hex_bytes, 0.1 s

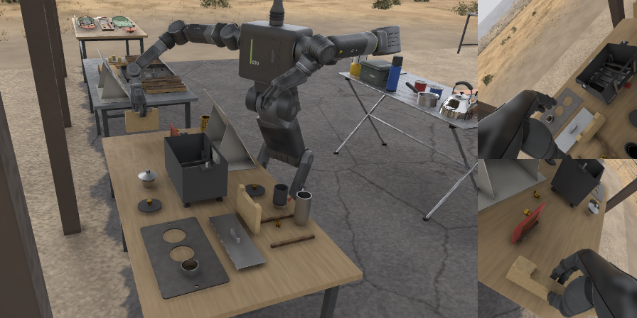R -468 751 1950, -7 98 18, 37 19 -91, 13, tips 15 32 124, 24 59 126, 6 60 125, -10 42 56, -22 41 51. L 158 437 1243, 0 100 0, 99 0 12, 96, tips 15 12 123, 21 -106 124, 4 -106 125, -13 -107 122, -28 -104 102. Base. Camera 883, 2 45 89, 100 -4 0

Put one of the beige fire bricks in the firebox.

7F7804803800800800FFF8008008008008008008008008008008008008008008007F87F78058008008000008008008008008008008008008008008008008008008007DF8287AE
